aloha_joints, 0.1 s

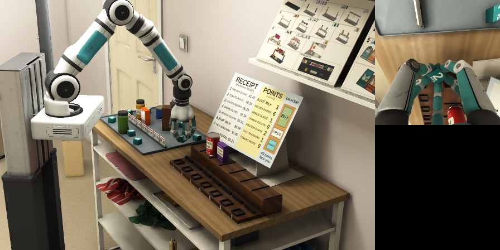R joints -30 35 110 1 35 51, 494 250 92, 0 1 -100, 93 -37 0, 29, tips 0 -23 146, 21 -7 146, 13 18 146, -12 18 145, -20 -7 146. Torso joints 779. Base. Camera 746 -1948 1003, -10 93 -36, 99 10 0
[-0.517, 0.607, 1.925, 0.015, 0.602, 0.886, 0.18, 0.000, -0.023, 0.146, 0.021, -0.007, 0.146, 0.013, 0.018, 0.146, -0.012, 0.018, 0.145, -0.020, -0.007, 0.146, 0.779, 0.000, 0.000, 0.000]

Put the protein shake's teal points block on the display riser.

[-0.429, 0.578, 1.999, -0.002, 0.561, 1.107, 0.09, 0.000, -0.015, 0.142, 0.011, -0.004, 0.141, 0.009, 0.010, 0.142, -0.009, 0.010, 0.141, -0.010, -0.004, 0.141, 0.779, 0.000, 0.000, 0.000]
